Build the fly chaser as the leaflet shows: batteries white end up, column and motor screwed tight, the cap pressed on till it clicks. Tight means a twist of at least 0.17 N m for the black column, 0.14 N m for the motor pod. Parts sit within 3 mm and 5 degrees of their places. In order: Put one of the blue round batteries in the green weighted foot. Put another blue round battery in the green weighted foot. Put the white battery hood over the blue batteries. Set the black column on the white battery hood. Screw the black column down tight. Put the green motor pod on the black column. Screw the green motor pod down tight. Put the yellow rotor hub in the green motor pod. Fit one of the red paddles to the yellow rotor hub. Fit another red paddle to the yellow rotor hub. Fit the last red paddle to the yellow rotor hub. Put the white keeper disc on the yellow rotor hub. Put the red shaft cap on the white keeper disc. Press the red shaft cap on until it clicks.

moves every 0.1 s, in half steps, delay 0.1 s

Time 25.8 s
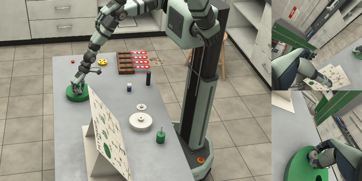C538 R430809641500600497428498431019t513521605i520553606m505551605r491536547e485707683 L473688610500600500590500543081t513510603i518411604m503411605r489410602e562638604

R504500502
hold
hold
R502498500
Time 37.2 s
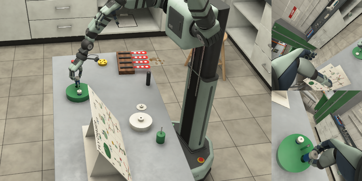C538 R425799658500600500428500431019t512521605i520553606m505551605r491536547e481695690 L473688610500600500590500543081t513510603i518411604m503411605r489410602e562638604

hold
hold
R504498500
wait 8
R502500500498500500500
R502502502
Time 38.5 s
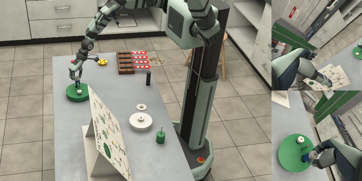C538 R425799658500600500428500431019t512521605i520553606m505550605r491536547e481695689 L473688610500600500590500543081t513510603i518411604m503411605r489410602e562638604

R500508504496500498500
R498512504494500497500
R498514504
R500514502496500500500
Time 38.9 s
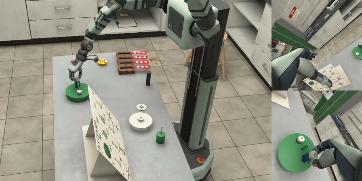C538 R425801658501600497428499431019t512521605i520553606m505550605r491536547e480697691 L473688610500600500590500543081t513510603i518411604m503411605r489410602e562638604

R502512500
R504510500
R502506498500500500500
R502504500
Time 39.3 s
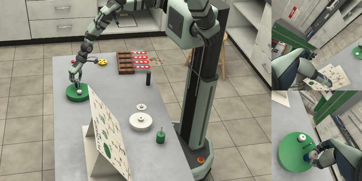C538 R424804658501600496428498431019t512521605i520553606m505550605r491536547e480701692 L473688610500600500590500543081t513510603i518411604m503411605r489410602e562638604

hold
hold
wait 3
R504502500
R504506500
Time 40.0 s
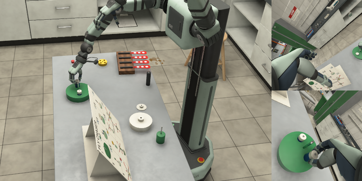C538 R424805658502600496428498431019t512521605i520553606m505550605r491536547e480702692 L473688610500600500590500543081t513510603i518411604m503411605r489410602e562638604

R502512500
R502516500
R502518500
R504514500
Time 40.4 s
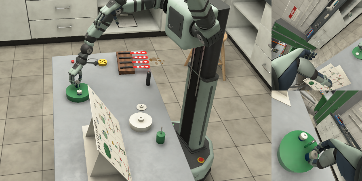C538 R424808658502600496428498431019t512521605i520553606m505550605r491536547e480704693 L473688610500600500590500543081t513510603i518411604m503411605r489410602e562638604

R502508500
hold
R502500500
hold
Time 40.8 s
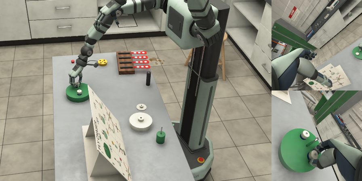C538 R424810658502600496428498431019t512521605i520553606m505550605r491536547e480707693 L473688610500600500590500543081t513510603i518411604m503411605r489410602e562638604

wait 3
Rt500506499i500496499m500498500 L509506493
R504496500t499500500i500499500m500499500 L515514485500502500500
Rt500499500i500501500m500501500 L527528470500504500500
R504494498 L536542457500506500500
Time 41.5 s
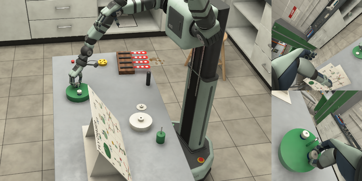C538 R424810659502600496428498431020t512520605i520554606m505551606r491536547e480707693 L474690609500600500590500543081t513510603i518411604m503411605r489410602e563638602

R504490500t501499500i499501500m500501500 L547556442500508500500
R502482500i500501500m500502500 L554562435500510500500
R502468500t500495500i500505500m500505500 L556566433500510500500
R504452498t500494499i500509499m500511499r500499504 L556568433500510502500
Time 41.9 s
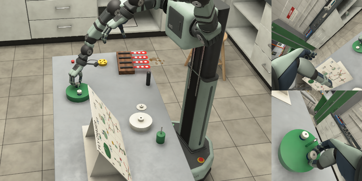C538 R424808658501600496428498431023t512518605i520555606m505552606r491536547e480705693 L483701598501600500593500538081t513510603i518411604m503411605r489410602e571642588

R504438498t500491499i500511499m500513499r500498505 L554568435500510500500
R506434499500498500500t501491500i500511500m500513500r500498506 L554566435500508500500
R513436493502496500500i500508500m500509500r500499505 L554566435500508500500e548556432
R519444488502492500500t501497500r500500504 L554566435500510500500
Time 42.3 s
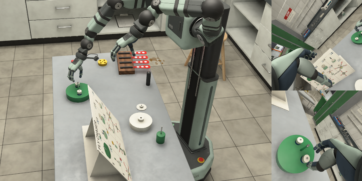C538 R425797658501600496428498431043t512510604i520566605m505565605r491534551e480694692 L494715584500600500595500531081t513510603i518411604m503411605r489410602e582650573

R526454482504488500500 L556568433500510500500
R534464479504486502500t500501500m500501500 L556566433500510500500
R545474470504482502500e523474468 L554564437500508500500
R554484463502480502500 L550560440500508500500
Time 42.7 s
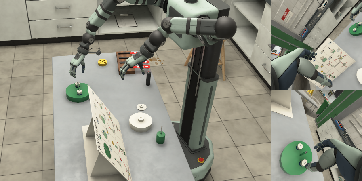C538 R430787654501600498434499425051t513507604i520571606m505570605r491534555e484684689 L505730570500600500597500524081t513510603i518411604m503411605r489410602e594663561

R564494454502474500500 L543552450500508500500
R575504447502472500500 L534542459500506500500
R584512441500468500500 L522528474498504500500
R588516440500466500500e514506475 L515516485
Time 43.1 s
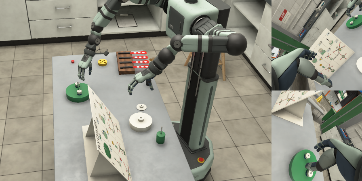C538 R443786645500600500448500415050t513508605i520571606m505570605r491534555e489681681 L514741559500600501598500519081t513510603i518411604m503411605r489410602e605677555

R588516438498466500500e507506487
R590516438498466500500e503508492
R590516438500466498500e501514492
R590516438500466498500e501516492
